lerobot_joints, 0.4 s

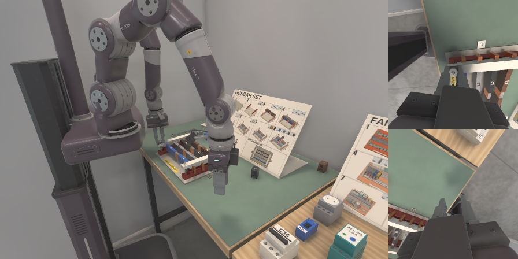R joints 45 14 41 101 0 24 -5, 294 -423 988, 0 0 -100, -64 -77 0, 36. L joints -38 19 36 130 -2 -6 122, 226 58 946, 0 0 -100, 99 -13 0, 19. Torso joints 807. Base. Camera 60 -855 1361, 33 87 -38, 93 -37 -6
{"right_j1.pos": 45.1, "right_j2.pos": 13.9, "right_j3.pos": 41.4, "right_j4.pos": 100.8, "right_j5.pos": 0.1, "right_j6.pos": 24.0, "right_j7.pos": -5.3, "right_grip.pos": 38, "left_j1.pos": -37.8, "left_j2.pos": 18.8, "left_j3.pos": 36.5, "left_j4.pos": 130.5, "left_j5.pos": -2.0, "left_j6.pos": -6.0, "left_j7.pos": 122.5, "left_grip.pos": 20, "t1.pos": 806.6, "forward.pos": 0.0, "left.pos": 0.0, "turn_left.pos": 0.0}

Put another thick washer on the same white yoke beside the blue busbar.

{"right_j1.pos": 45.0, "right_j2.pos": 13.9, "right_j3.pos": 41.4, "right_j4.pos": 100.8, "right_j5.pos": 0.1, "right_j6.pos": 24.0, "right_j7.pos": -5.3, "right_grip.pos": 38, "left_j1.pos": -37.8, "left_j2.pos": 20.1, "left_j3.pos": 37.5, "left_j4.pos": 129.5, "left_j5.pos": -1.6, "left_j6.pos": -7.4, "left_j7.pos": 122.1, "left_grip.pos": 1, "t1.pos": 806.6, "forward.pos": -0.1, "left.pos": -0.2, "turn_left.pos": 0.0}
